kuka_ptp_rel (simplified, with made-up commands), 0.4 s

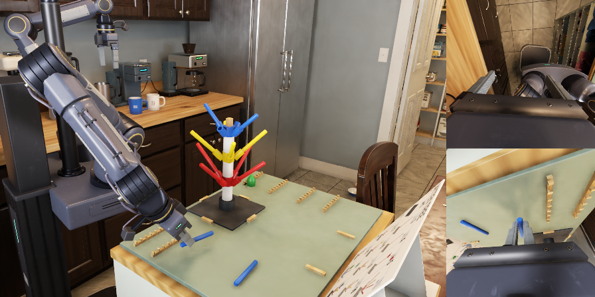R joints -14 -42 -106 114 -4 39 -103, 53 -539 62, 55 -2 -83, 4 100 0, 11. L joints -33 -18 -6 99 -21 107 22, 248 250 408, 0 0 -100, 0 -100 0, 110. Torso joints 585. Base. Camera -404 -1168 580, 64 70 -33, 74 -67 2

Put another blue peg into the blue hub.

R: PTP_REL {A1 22.57, A2 17.74, A3 24.97, A4 2.89, A5 5.89, A6 8.59, A7 4.51}
R: GRIP(0.0)
L: PTP_REL {A1 -0.02, A2 -0.05, A3 0.08, A4 0.08, A5 0.01, A6 0.00, A7 0.10}
